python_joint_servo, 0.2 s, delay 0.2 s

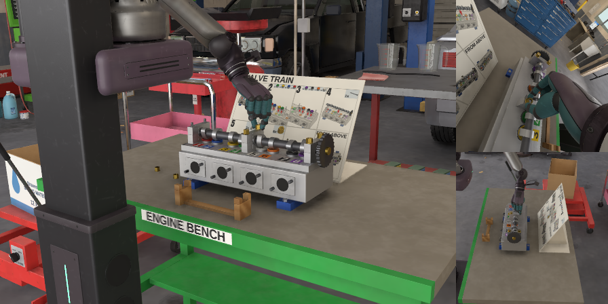R joints -48 74 -48 103 26 36 97, 465 -41 172, 1 0 -100, -16 -99 -1, 3, tips 14 32 124, 16 56 126, 7 45 63, -10 43 55, -22 42 50. Torso joints 911. Base. Camera -734 -826 499, 77 57 -27, 59 -81 -3
arm.servo_j([-0.842, 1.297, -0.841, 1.800, 0.455, 0.620, 1.689])
arm.gripper.move(0.003)
arm.move_thumb(0.014, 0.032, 0.124)
arm.move_index(0.016, 0.056, 0.126)
arm.move_middle(0.007, 0.045, 0.063)
arm.move_ring(-0.010, 0.043, 0.055)
arm.move_little(-0.022, 0.042, 0.050)
torso.move(0.911)
base.move(0.000, 0.000, 0.000)

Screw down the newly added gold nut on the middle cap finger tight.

arm.servo_j([-0.605, 1.395, -0.893, 1.451, 0.675, 1.325, 2.315])
arm.gripper.move(0.000)
arm.move_thumb(0.018, 0.047, 0.119)
arm.move_index(0.018, 0.042, 0.121)
arm.move_ring(-0.010, 0.044, 0.055)
arm.move_little(-0.021, 0.041, 0.051)
base.move(0.000, 0.000, 0.001)
